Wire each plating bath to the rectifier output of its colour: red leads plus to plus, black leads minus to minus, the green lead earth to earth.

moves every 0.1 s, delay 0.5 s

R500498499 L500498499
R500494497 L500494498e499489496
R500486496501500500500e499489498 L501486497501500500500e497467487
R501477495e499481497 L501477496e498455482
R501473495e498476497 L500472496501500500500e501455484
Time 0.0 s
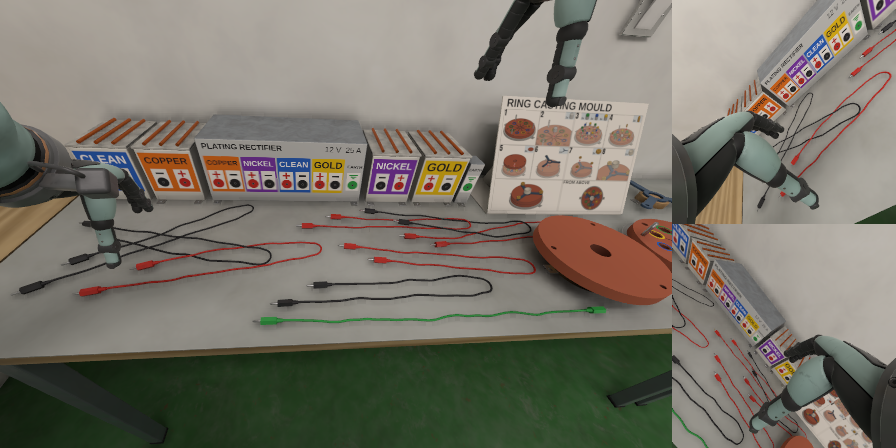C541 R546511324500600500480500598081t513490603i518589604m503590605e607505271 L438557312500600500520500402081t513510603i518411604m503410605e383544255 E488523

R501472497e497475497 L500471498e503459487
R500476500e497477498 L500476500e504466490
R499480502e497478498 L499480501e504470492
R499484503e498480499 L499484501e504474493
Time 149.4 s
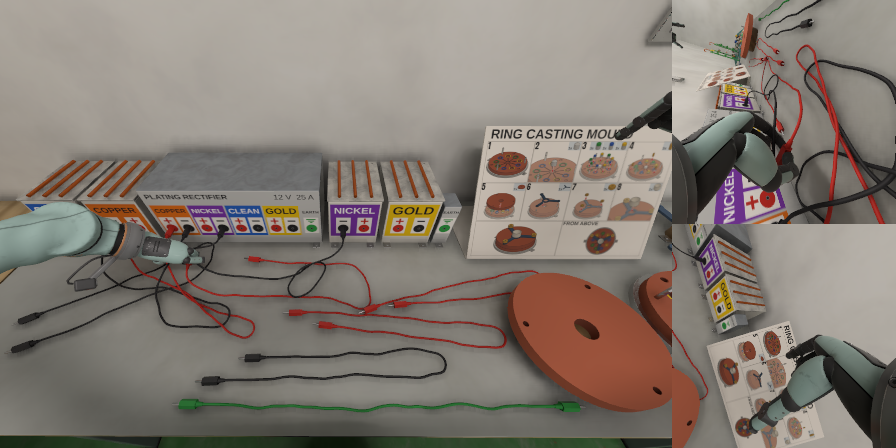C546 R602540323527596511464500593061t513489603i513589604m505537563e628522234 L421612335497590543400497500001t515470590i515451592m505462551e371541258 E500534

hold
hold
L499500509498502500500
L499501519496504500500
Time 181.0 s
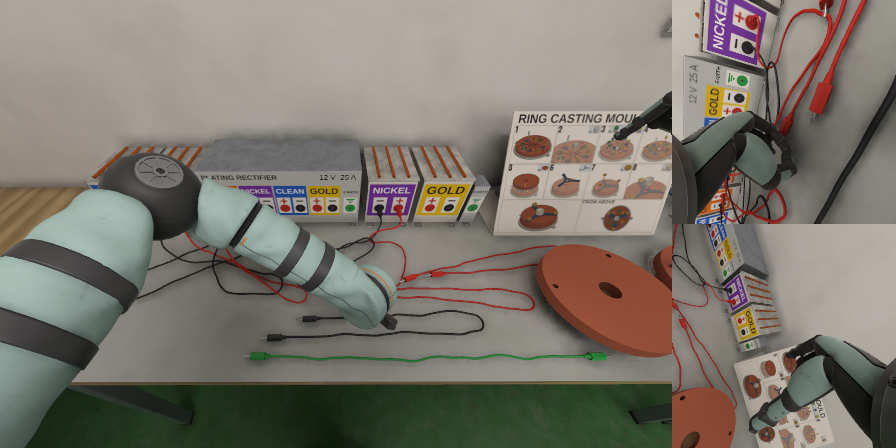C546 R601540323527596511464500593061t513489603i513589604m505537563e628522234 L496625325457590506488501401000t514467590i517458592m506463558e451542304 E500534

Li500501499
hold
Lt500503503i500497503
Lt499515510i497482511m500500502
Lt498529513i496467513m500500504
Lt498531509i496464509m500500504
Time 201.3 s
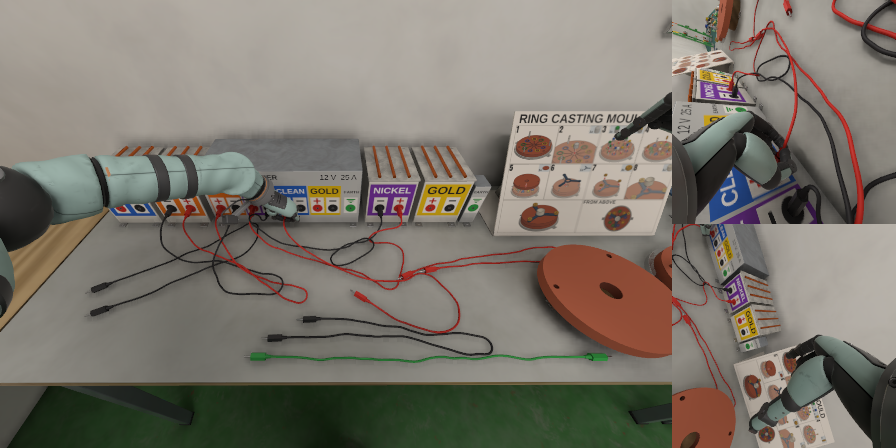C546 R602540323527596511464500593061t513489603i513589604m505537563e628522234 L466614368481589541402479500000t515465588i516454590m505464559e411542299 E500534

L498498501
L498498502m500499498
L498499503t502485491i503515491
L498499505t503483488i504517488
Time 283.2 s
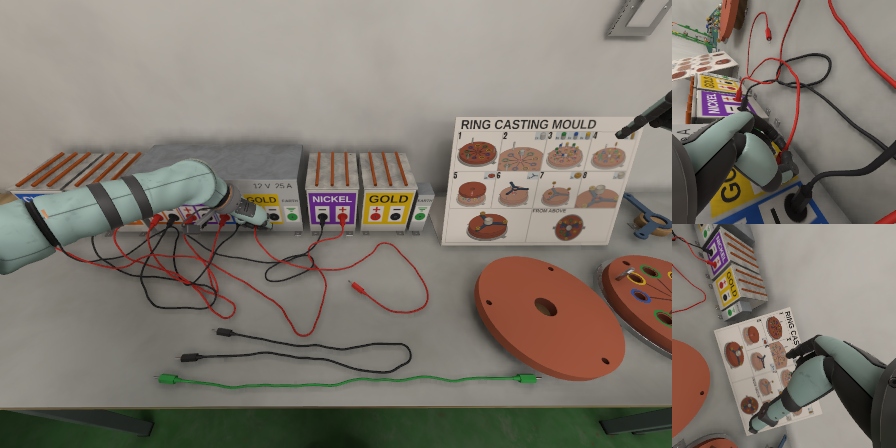C546 R602540323527596510464500593061t513489603i513589604m505537563e628522234 L451614361481590541402480500000t515470589i516452590m506463559e394554289 E500534

R479512499501487499500t500510498i500489496 L502480487
R469518499501480499500t500512493i500488491 L498473479500496499500
R461523498501474498500t500511488i500489487 L490470474500491498500
R458526498502472498500t500510488i500490490 L476471474499484497500
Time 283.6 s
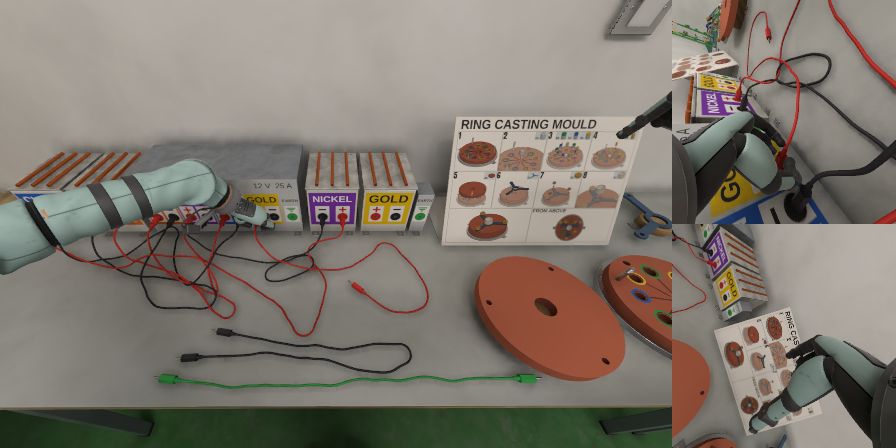C546 R601540322527596511464500593060t513490603i513588604m505537563e628522234 L451613361481590540402479500009t514476591i515445591m506463562e394554288 E500534

R457528498502472499500t500511492i500490495 L464475476498477495500
R456529498502471499500t501511496i501490498 L458478476498474494500
R457530499502472499500t501509499i501495500 L457480476498474495500
R459531499502472500500t500503500i500496500 L456481476499473495500
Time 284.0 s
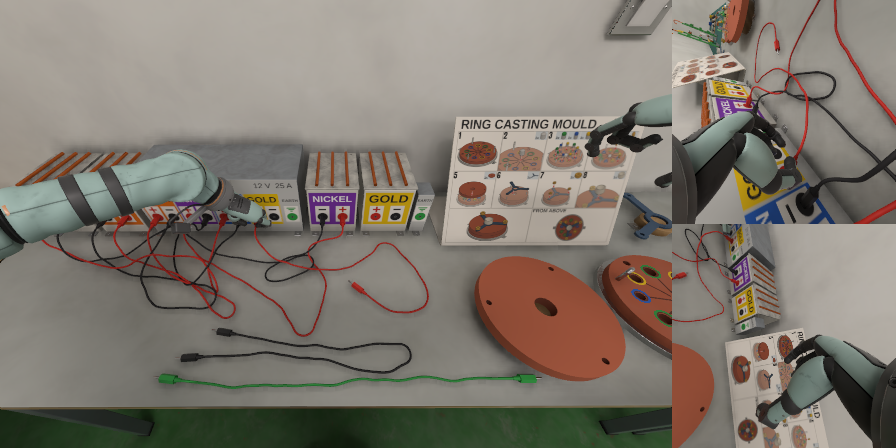C546 R591547323526595518443500582040t513503600i513574599m505537563e628522234 L450605354480589540402480496009t515476591i515445591m506463562e390549285 E500534

R460532499503472500500i500498500 L456483476500472494500
R460532498503473500500e492508533 L456486476500472494500
R460532498502474500500t500502500e490510536 L455488476500472495500
R461532499503474500500t500502499i500497499e488516538 L456490476501473495500
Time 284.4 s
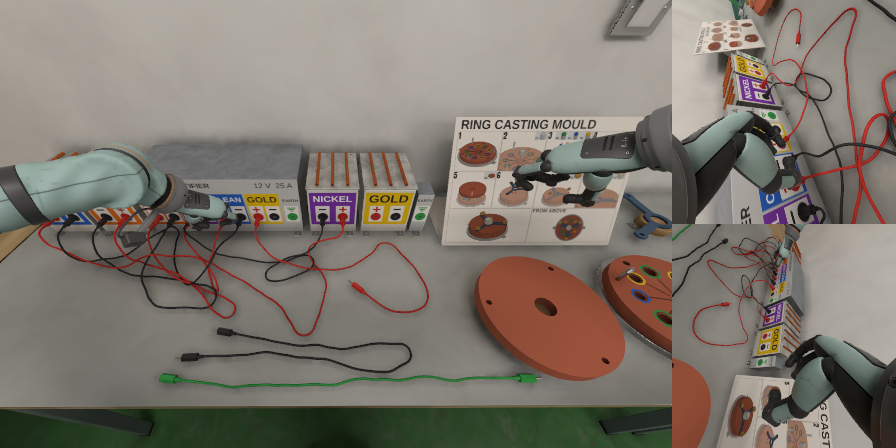C546 R572560323518593531413500550021t514516591i514561591m505537563e628523239 L434594344474592531408487463009t515476591i515445591m506463562e378539271 E500534

R462533499503474500500t501509497i502491496m500500498e486520539 L459492478502475496500
R463534499502474500500t500502499i500498499m500500499e483524539 L468494482502480497500
R464534499502475501500t500500501i499503501m500500501e480528538 L479496487501486498500
R464535499503475501500m500500501e477532536 L490498493500493499500
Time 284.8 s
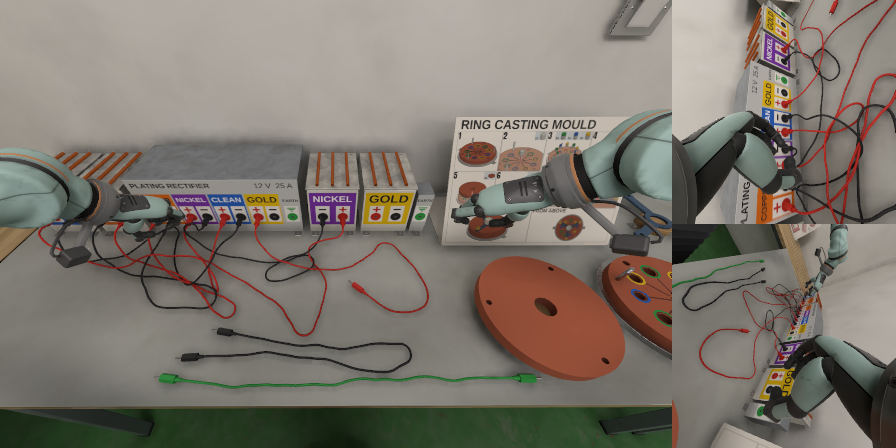C546 R553575324504592539401500510018t513517591i514559592m505537563e626526252 L414588333472594519431494428009t515476591i515445591m506463562e370531252 E500534

R465535500503476501500e475533533 L497498498
R466534499502477502500e472534530
R468532499502478502500e471533526
R475524499502483501500
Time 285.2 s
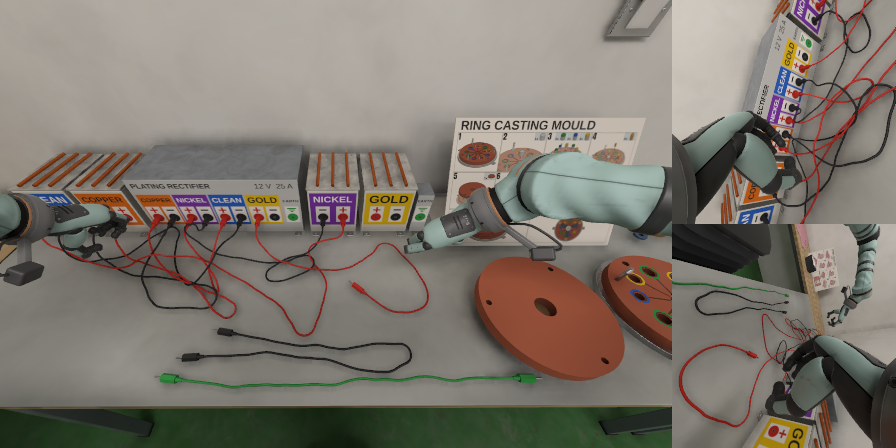C546 R536590324488591540405500470010t514523589i515554590m505537561e620534269 L398585325473595512459500409009t515476591i515445591m506463562e368525235 E500534

R483517498502488500500
R492507498
R498501499
R501498499500500500500
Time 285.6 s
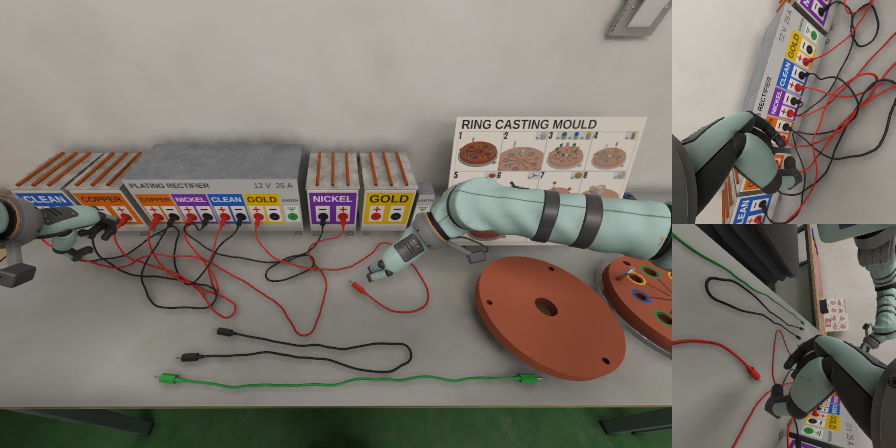C546 R519606324471589535422499438014t513521591i514559591m505537562e609549284 L396585323473596511463500407009t515476591i515445591m506463562e369524232 E500534

hold
hold
hold
hold
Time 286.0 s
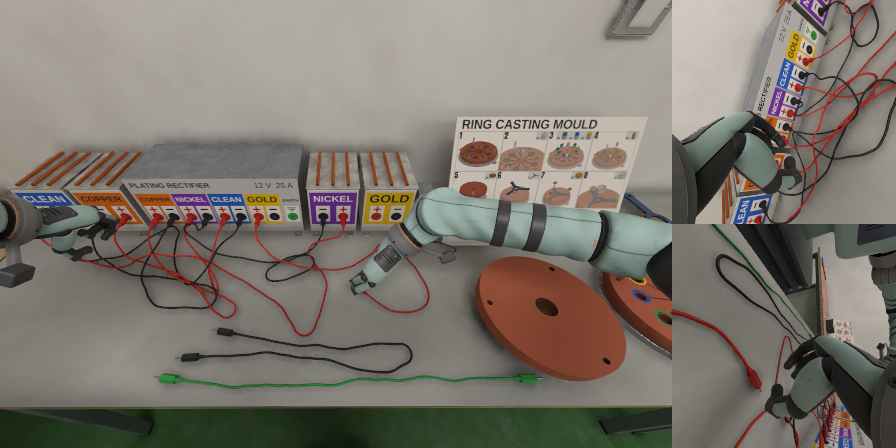C546 R513613323466588532432500427015t513521591i514559591m505537562e601556290 L397585323473596511463500407009t515476591i515445591m506463562e369524232 E500534

R501499499
R502499499 L502498499
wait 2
L501498499
hold
R501500499
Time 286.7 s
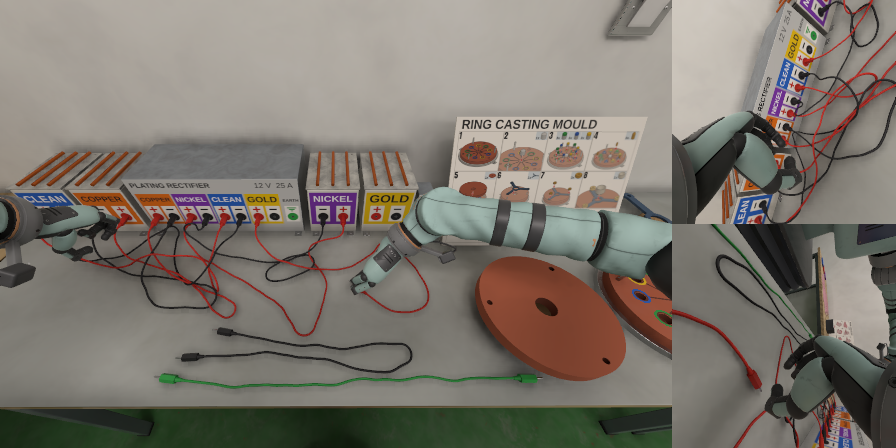C546 R513613324466589532432500426015t513521591i514559591m505537562e601556290 L397585323473596511463500407009t515476591i515445591m506463562e369524232 E500534

R499508501
R498515502
R498516502
R498515501
R499512500
R501510499
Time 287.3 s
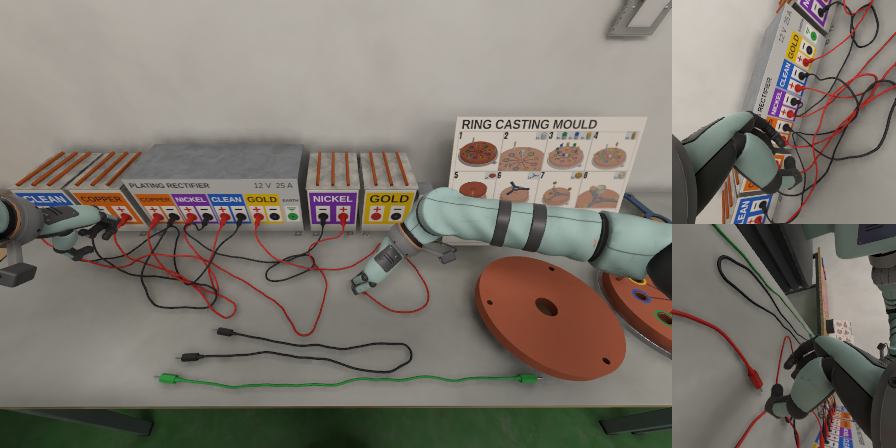C546 R513614324466589532432500427015t513521591i514559591m505537562e600558290 L397585323473596511463500407009t515476591i515445591m506463562e369524233 E500534

R501510499
R500509499
hold
Rt501499500
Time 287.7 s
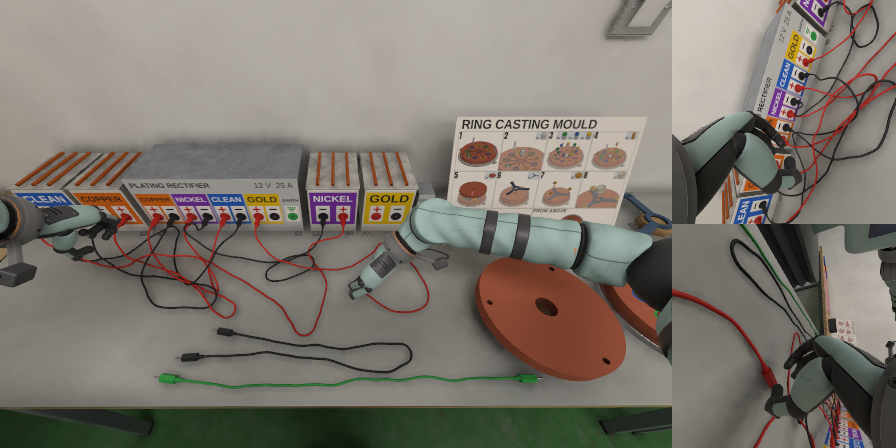C546 R512621325466589531432500426015t513521591i514559591m505537562e598562290 L397585323473596511463500407009t515476591i515445591m506463562e369524233 E500534

R501501499i500500501
hold
Rt501503500i500498501
Rt501505500i500496501
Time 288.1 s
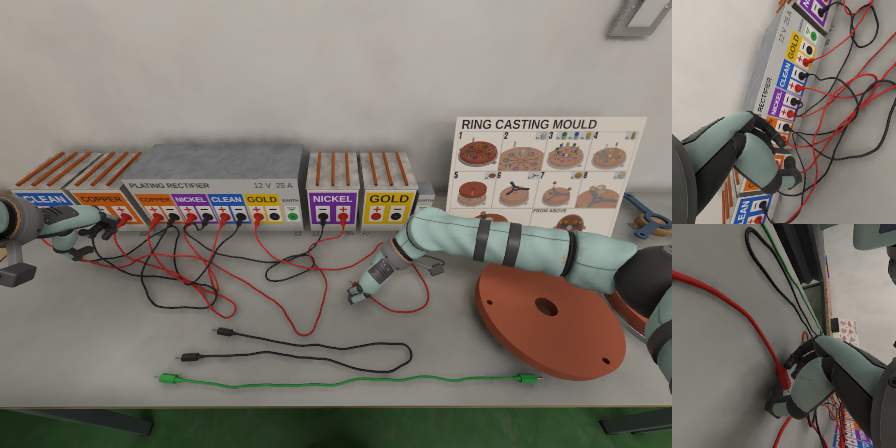C546 R511625325466588532432500426014t513521591i514559591m505537562e598565290 L397585323473596511463500407009t515476591i515445591m506463562e369524233 E500534

hold
Ri501495500
hold
Rt501502500i501495500
hold
Ri500496501
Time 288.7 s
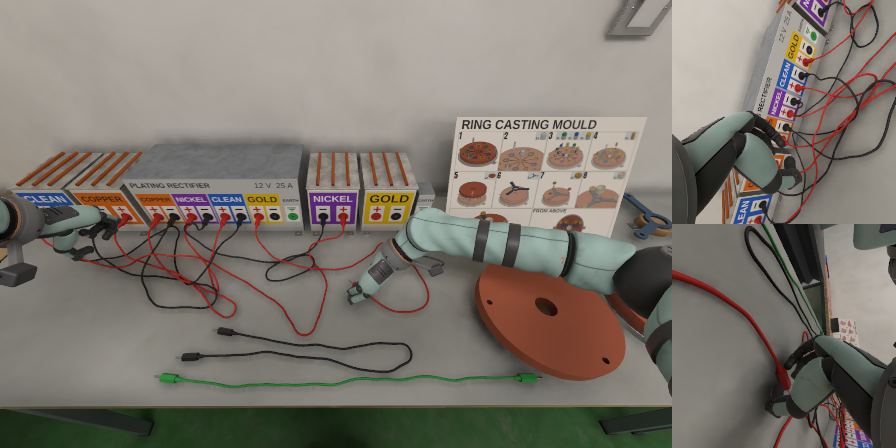C546 R511625325466589532432500427012t514522590i514557591m505537562e598565290 L397585324473596511463500407009t515476591i515445591m506463562e369525233 E500534

Rt500502500i500496501
Ri500496501
Rt500498500i500500501
Rt501504498i501495498m500500499
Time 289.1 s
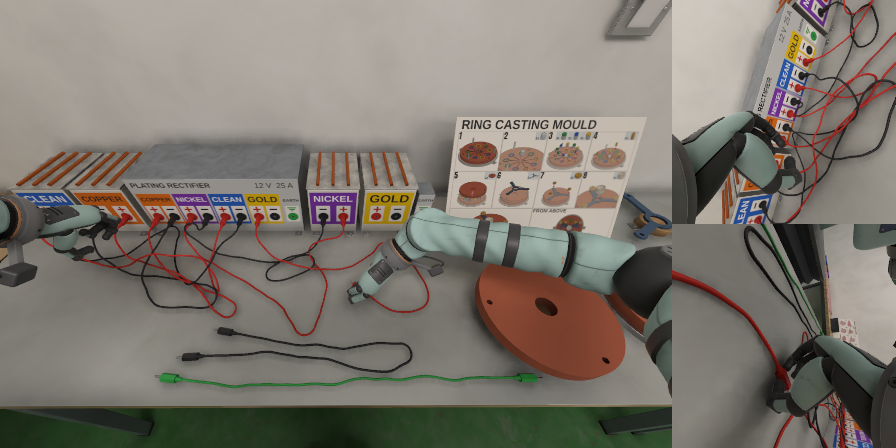C546 R511625325466589531432500427007t514525590i515554591m505537562e598565290 L397585324473596511463500407009t515476591i515445591m506463562e369525233 E500534

Rt502510495i502490495m500500497
Rt502514493i503487493
Rm500500497
Rt502513494i503488494m500500497
hold
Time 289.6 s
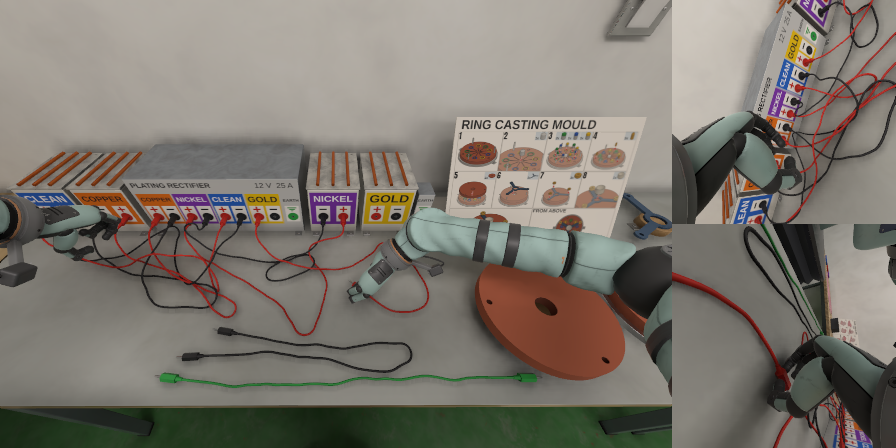C546 R511625325466589532432500427005t514526590i515551591m505537562e598565291 L397585324473596511463500407009t515476591i515445591m506463562e369525233 E500534

Rm500500497
Rt501513494
hold
Rm500500498
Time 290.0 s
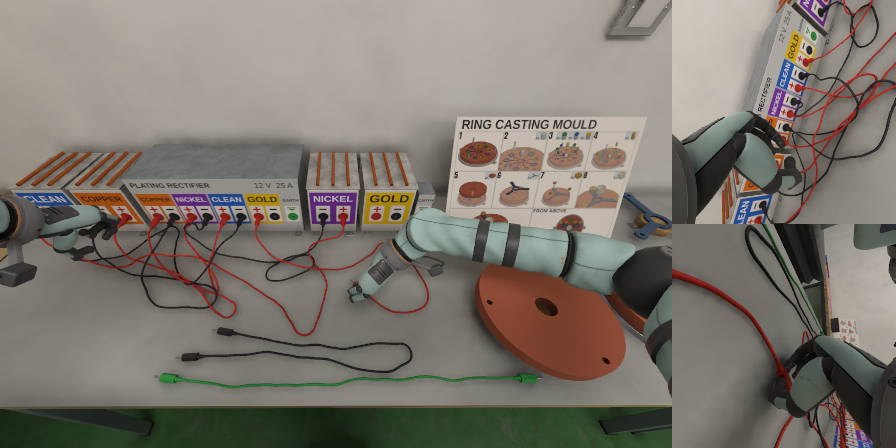C546 R511626325466589532432500427001t515529589i515549590m505537559e598565290 L397585323473596511463500407009t515476591i515445591m506463562e369524233 E500534

hold
hold
Ri503487493m500501499
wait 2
R502490499t502519489i504482488e501492501
R502478500501502500500t503523485i505478484e504484501
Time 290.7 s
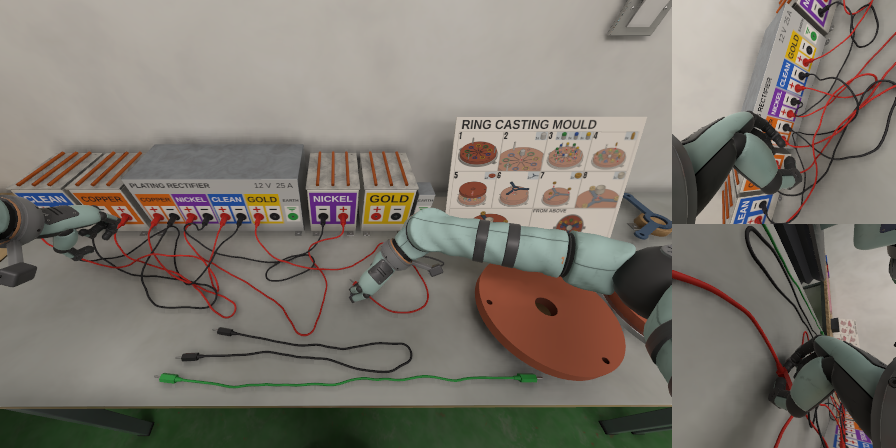C546 R511625325466589532432500427001t515529589i515549590m505537554e598565290 L397585324473596511463500407009t515476591i515445591m506463562e369524233 E500534

R504471504500507500500e506481499
R507472508499512500500t502519488i504481487m500501499e509481497
R510479514499519500500t502515492i503484490m500501498e509483496
R513488518499525500500t501511495i502488493e509484496
R514493520499527500500t502512493i503486491
R515496521499527499500t502515491i503484489m500499501
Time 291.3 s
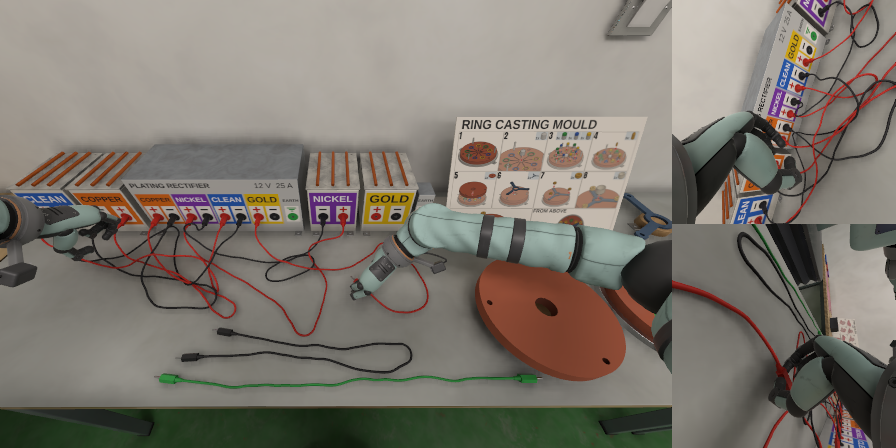C546 R512621325466588533431501427001t515529589i515548591m505538553e599561290 L397585323473596511463500407009t515476591i515445591m506463562e369524233 E500534

R514496520499526499500t502512494i502487492
R512497518499525500500t502513493i503486491
R510498514500520500500t502515491i504484489
R507499509500513500500t502518489i504482487
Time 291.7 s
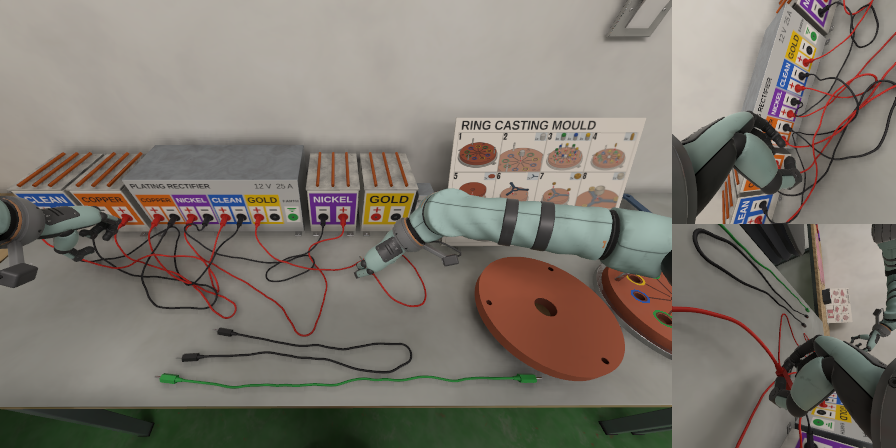C546 R516613332477589539414500450001t515530590i516549592m505539552e603553289 L397585324473596511463500407009t515476591i515445591m506463562e369525233 E500534

R504499504500507500500e496494502
R502499500t501514493i503486491m500501499
Rt501511494i502488492
hold
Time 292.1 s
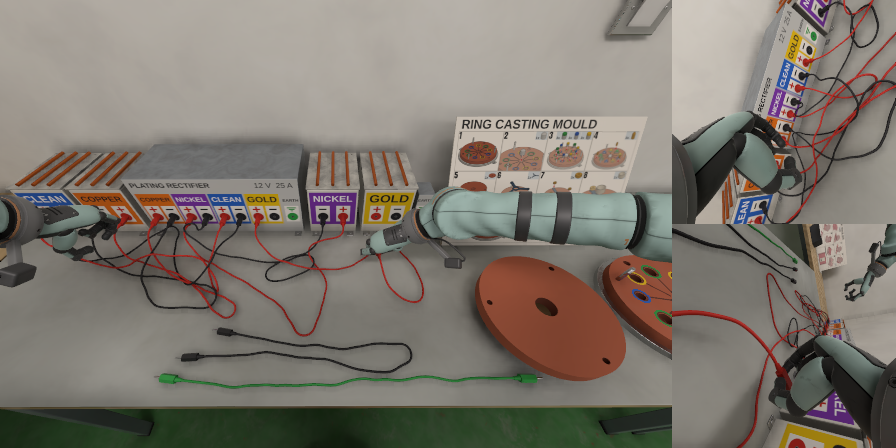C546 R523612341495590543401500488001t515529590i515548591m505538552e604545288 L397585323473596511463500407009t515476591i515445591m506463562e369524233 E500534

Rm500500501
hold
hold
hold
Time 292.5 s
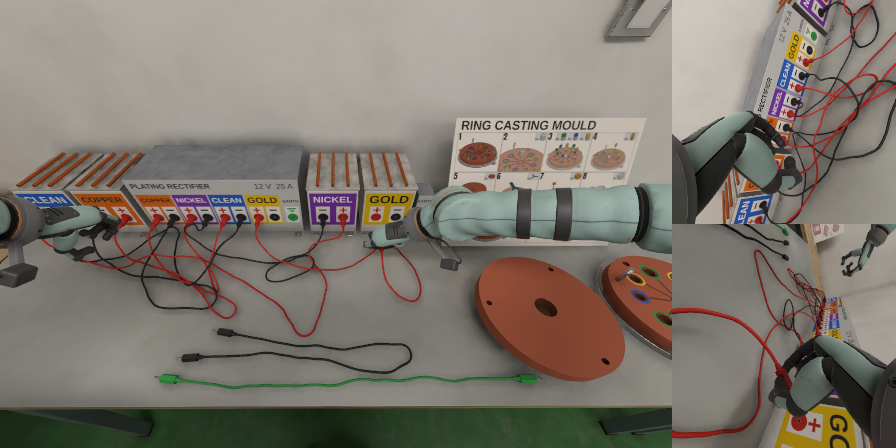C546 R525612344500590543400500500001t515529590i516548591m505538552e603542289 L397585324473596511463500407009t515476591i515445591m506463562e369525233 E500534

hold
R500499498
hold
hold
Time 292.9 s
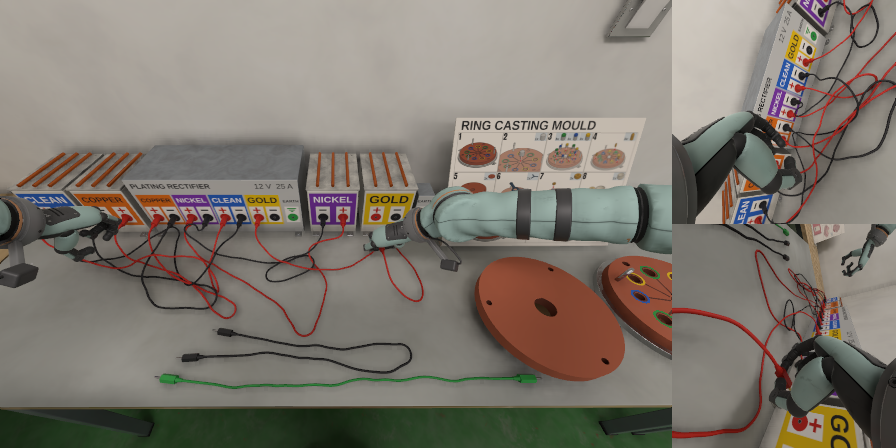C546 R525612344500590543400500500001t514529590i518548591m505538552e603542289 L397586324473596511463500407009t515476591i515445591m506463562e369525233 E500534

Rt503511496i500488493
Rt503509496i500490494
Rt503508497
Ri500491495
hold
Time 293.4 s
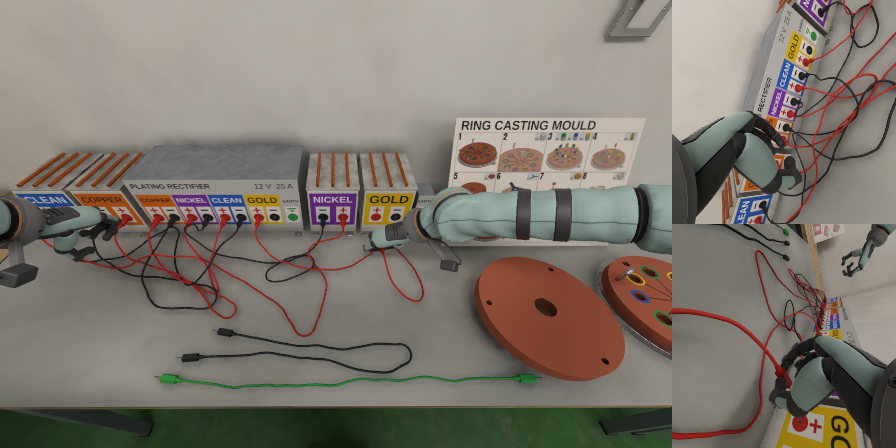C546 R525612344500590543400500500001t514529590i518548591m505538553e603542289 L397586324473596511463500407009t515476591i515445591m506463562e369525233 E500534

Rt502508496
Ri497493495
Ri498493496
Rt502508497
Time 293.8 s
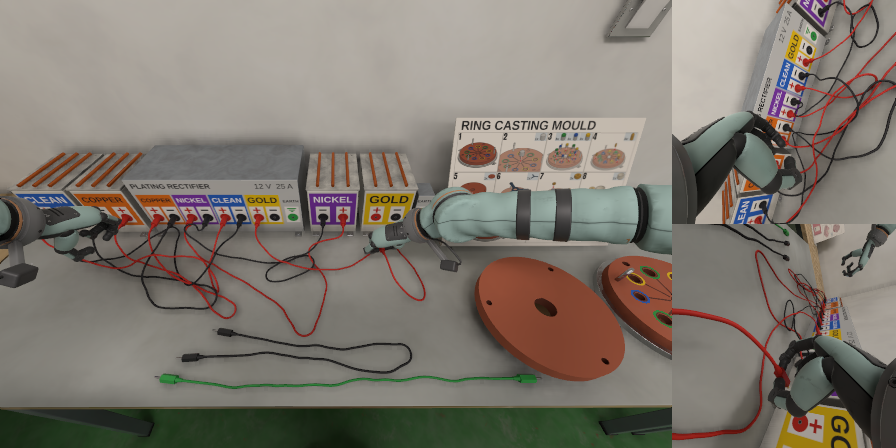C546 R525612344500590543400500500001t515529590i522547591m505538553e603542289 L397586324473596511463500407009t515476591i515445591m506463562e369525233 E500534

hold
Rt501507497i500494497
hold
R501499502
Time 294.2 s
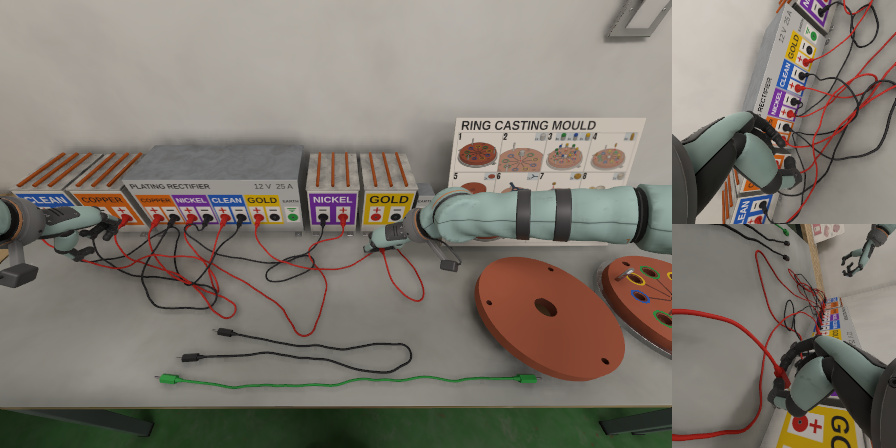C546 R525612344500590543400500500002t516528591i518548591m505538553e603542289 L397586324473596511463500407009t515476591i515445591m506463562e369525233 E500534

R501500510499500500500
R500501519498500500500
R500501524498500500500
R500500523499499500500t501510495i501493496
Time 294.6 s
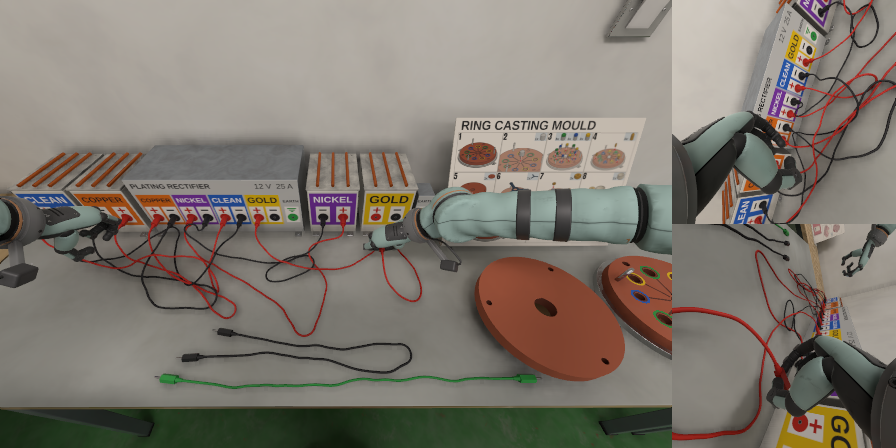C546 R525612344500590543400500500003t517528591i517548591m505538553e603542289 L397586324473596511463500407009t515476591i515445591m506463562e369525233 E500534

R501500518499499500500t501511494i501491495
R501499513t501513493i501490494
R500499509t501514492i502488493
R501498507t501511494i502491495
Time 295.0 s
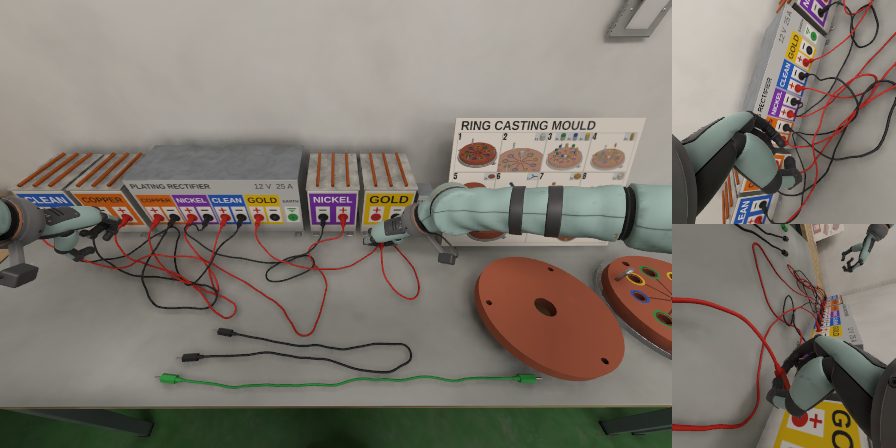C546 R525613350500591541400500500003t517528591i516548591m505538553e599546291 L397586324473596511463500407009t515476591i515445591m506463562e369525233 E500534

R501498506t500507497i501494497
R500499507
R500499507
R501498506
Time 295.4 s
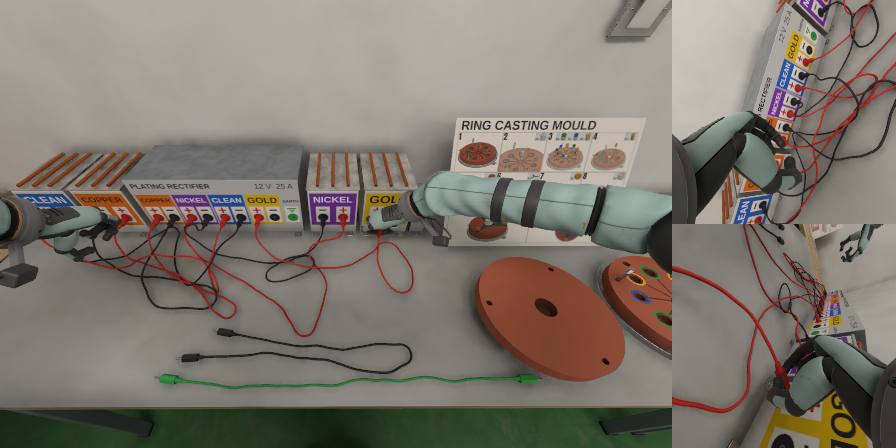C546 R525614357500592540400500499002t517528591i516548591m505538553e597549293 L397586323473596511463500407009t515476591i515445591m506463562e369525233 E500534

Ri501493496
Rt499509496i501492496
Rt499511495i501490495
Rt499512494i502489494
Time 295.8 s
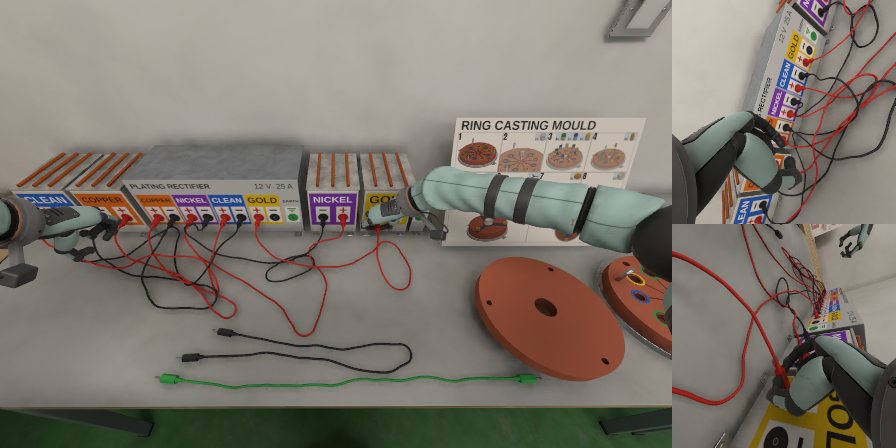C546 R525614362500592540400500499002t517528591i516548591m505538553e594552294 L397586324473596511463500407009t515476591i515445591m506463562e369525233 E500534

Rt499514492i503487492
Rt499514492
R502499499
R502499495
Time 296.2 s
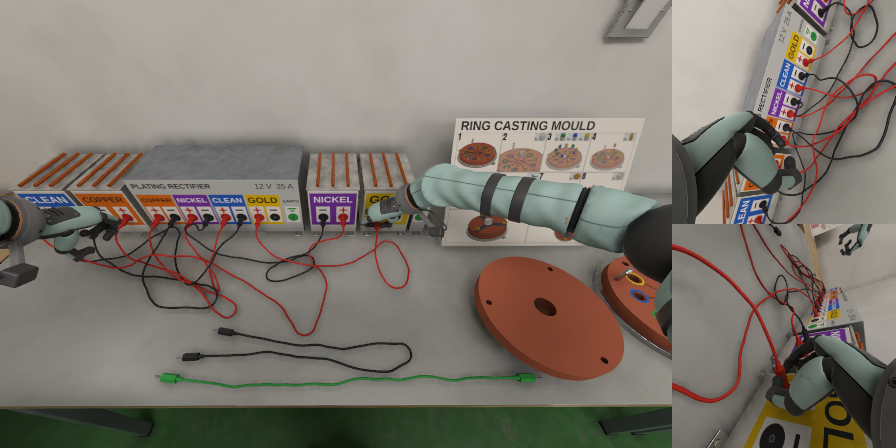C546 R525613363500592540400500499002t518529590i516548591m505538553e594552295 L397586324473596511463500407009t515476591i515445591m506463562e369525234 E500534

R501499491e503494499
R500498488t498510495i502489494
R501497490t498508496i502491495
R501497494t498506497i501492496
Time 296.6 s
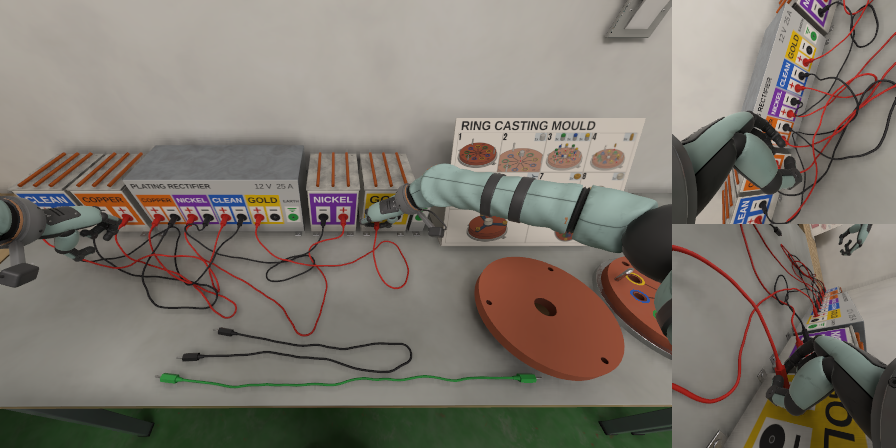C546 R524613363500592540400500499001t518529590i515548591m505538553e594552295 L397586324473596511463500407009t515476591i515445591m506463562e369525233 E500534

Rt500505498i499493496
hold
hold
hold
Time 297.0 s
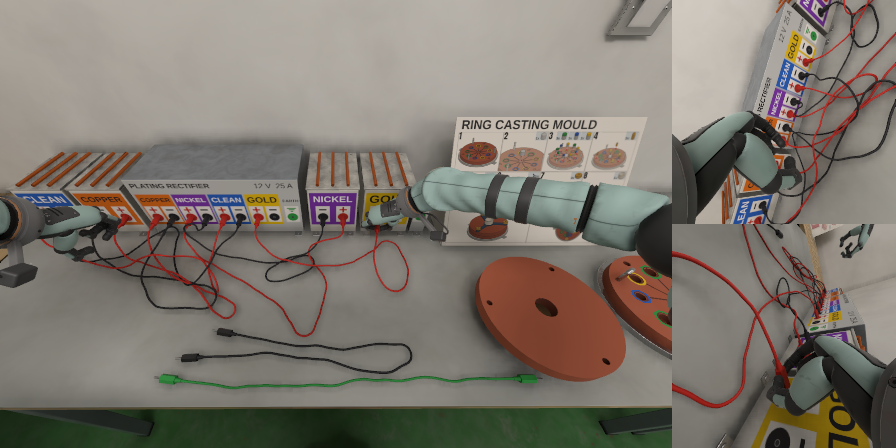C546 R524614359500592540400500499001t517529590i516548591m505538553e595549293 L397585323473596511463500407009t515476591i515445591m506463562e369524232 E500534

hold
R501499503
R501499507
R500499507
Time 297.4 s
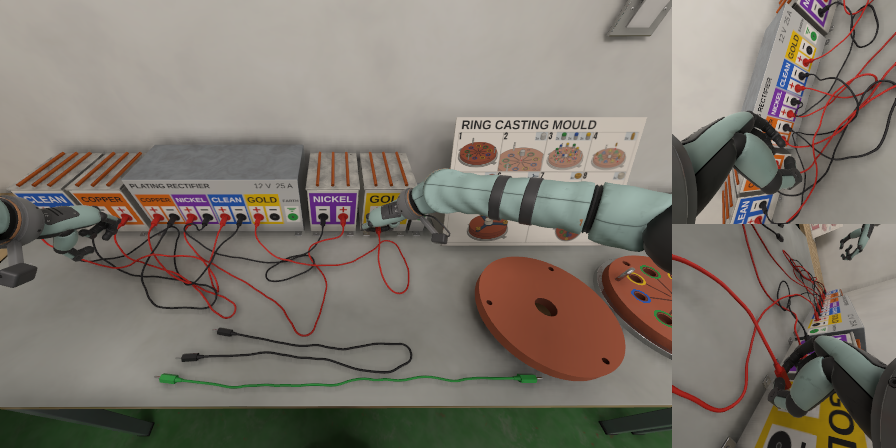C546 R525613358500592540400500499002t515528590i516548592m505538553e596549293 L397585323473596511463500407009t515476591i515445591m506463562e369524233 E500534

R500498506
R501498505
R501498504501501500500
hold
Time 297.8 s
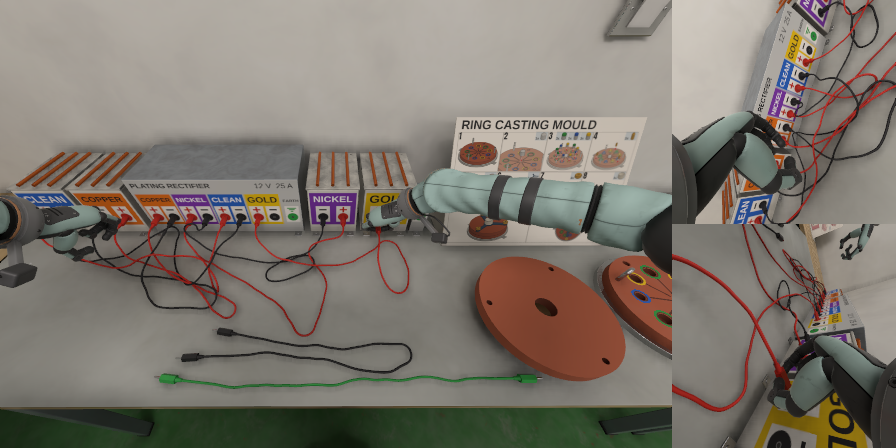C546 R525613359500592540400500499002t516528590i516548592m505538553e596549294 L397585323473596511463500407009t515476591i515445591m506463562e369524233 E500534

R501499501t499508496i501492495
Rt500510495i502490494
Rt500511495i502489494
Rt500512494i502488492
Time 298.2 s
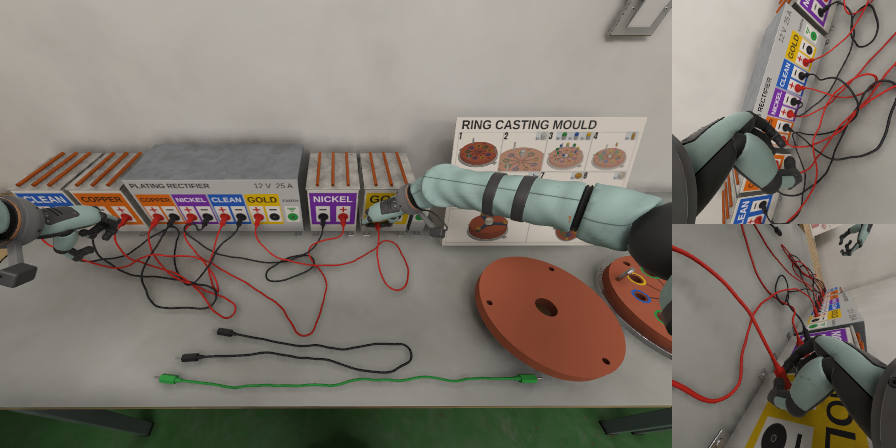C546 R525613362500592540400500499002t516528590i516548591m505538553e594551295 L397585323473596511463500407009t515476591i515445591m506463562e369524233 E500534

Rt500514493i499487491
Ri500487491
Rt501514493
hold
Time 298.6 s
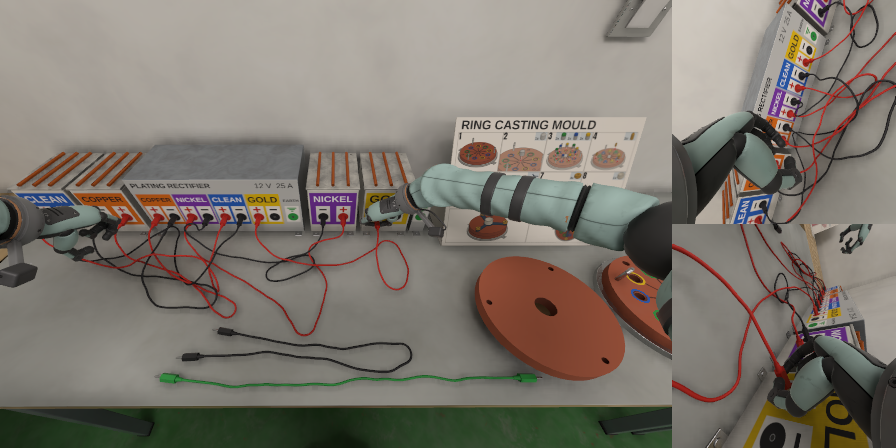C546 R525614363500591541400500500002t516529590i517548591m505538553e594551295 L397585324473596511463500407009t515476591i515445591m506463562e369525233 E500534

hold
hold
R501498503
R501498505t503521487i505480484m500499500
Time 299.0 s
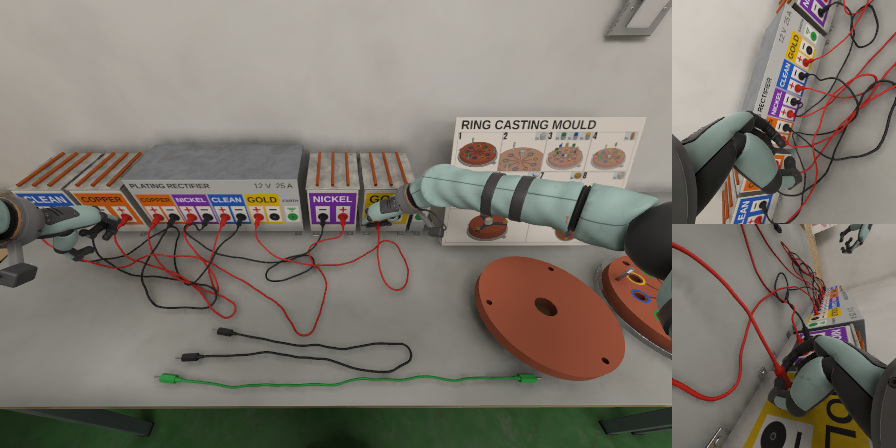C546 R525614363500591540400500500002t515529590i517548591m505538553e593551295 L397585324473596511463500407009t515476591i515445591m506463562e369525233 E500534

R502498506t504527480i507476477
R502499506t504528479i507475476
R503499507i507474475
R502499508
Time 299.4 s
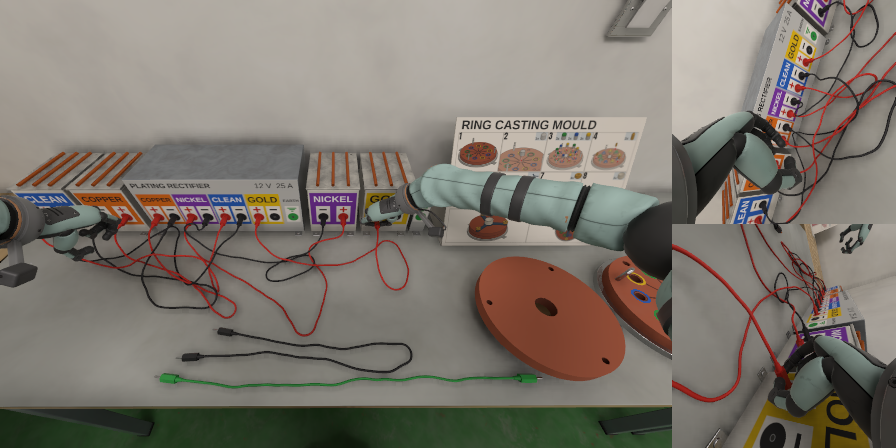C546 R525614363500591540400500500002t515529590i515548591m505538553e594551295 L397585324473596511463500407009t515476591i515445591m506463562e369525233 E500534

R502499509t501526481
R502499510t501526480i507474476
hold
hold
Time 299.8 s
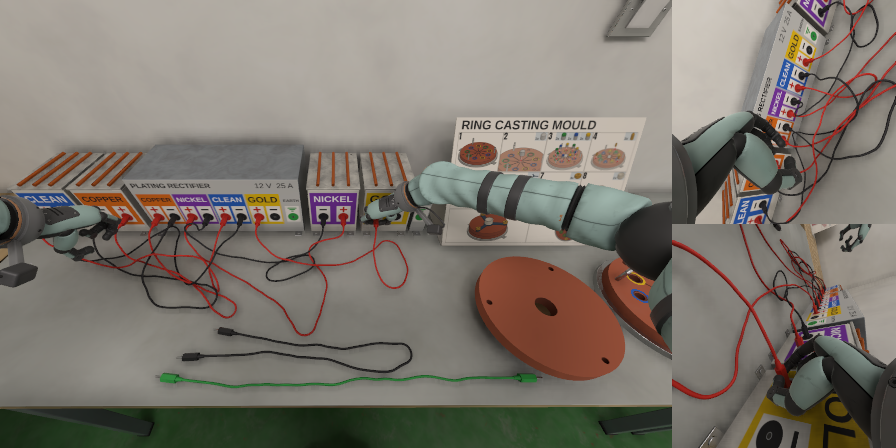C546 R524614365500591540400500500000t518530589i515548591m505538553e592552296 L397585324473596511463500407009t515476591i515445591m506463562e369525233 E500534

hold
hold
R500498502t499519488i505478484
R500498498t499507497i502491496
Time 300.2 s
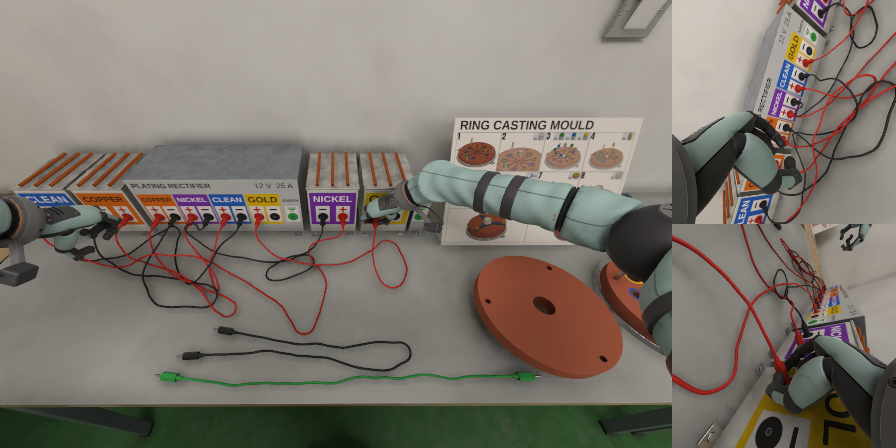C546 R524614367500591540400500499000t520532588i516549592m505538553e591554297 L397585324473596511463500407009t515476591i515445591m506463562e368525235 E500534

Rt500499500i500499500
R501499499i499501500
Rt500499499i499502499
R500499498t500499500i500502499
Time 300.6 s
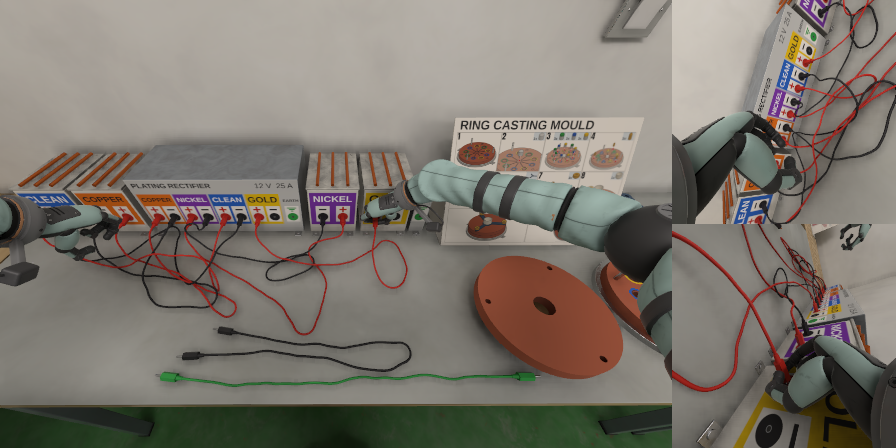C546 R525614367500591541400500499000t521532587i515549592m505538553e591554297 L397585324473596511463500407009t515476591i515445591m506463562e368525234 E500534

R500499495t500498500
R500498491
R500497489
R500498488
